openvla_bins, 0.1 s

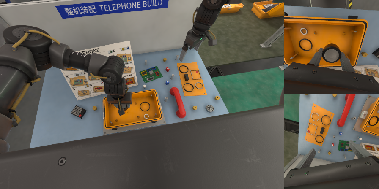R 251 -221 653, 0 44 90, -77 57 -29, 110. L -107 60 676, 0 45 89, -100 -1 0, 54. Base. Camera 1559, 0 -45 -90

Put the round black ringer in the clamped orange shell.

128 128 128 128 128 128 255 149 125 133 129 120 110 102 128 128 128
